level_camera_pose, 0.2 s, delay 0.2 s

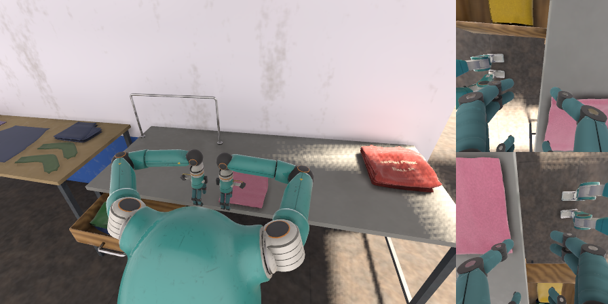R -44 795 789, 1 100 5, -24 5 -97, 59, tips 0 -39 145, 12 37 146, -12 37 146. L -171 795 822, 0 100 4, 24 -4 97, 59, tips 0 38 145, 12 -37 146, -12 -37 146. Base. Camera 1683, -3 55 83, 100 6 0
R489699447501600505476505403059t500500500i500500500m500500500 L457699456500600504524496597059t500500500i500500500m500500500 B500500500

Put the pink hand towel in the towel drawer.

R502696461500600503476503403066t500496500i500503500m500503500 L471697469500600503524497597066t500503500i500497500m500497500
